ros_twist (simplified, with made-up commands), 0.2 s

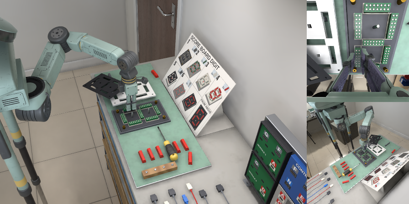R 630 24 60, 0 0 -100, -1 -100 0, 15. Base. Camera 333 -1082 1115, 26 69 -67, 94 -34 0

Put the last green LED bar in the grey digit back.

twist: {linear: {x: 0.002, y: 0.000, z: -0.007}, angular: {x: 0.00, y: 0.00, z: 0.00}}
gripper: {position: 0.010}
cmd_vel: {linear: {x: 0.000, y: 0.000}, angular: {z: 0.00}}
